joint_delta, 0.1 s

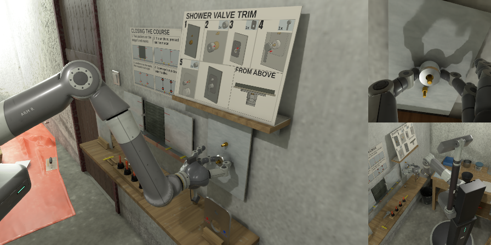R joints -31 59 -23 102 6 -93 -45, 785 300 268, 75 67 0, -66 74 -15, 40, tips 0 -33 175, 30 100 174, 0 31 178, -30 95 176. Torso joints 804. Base. Camera 665 -518 749, -2 93 -37, 100 2 0

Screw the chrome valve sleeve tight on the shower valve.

R566478580502452530697486t500521493i500499500m500467487r500499500 B500500500
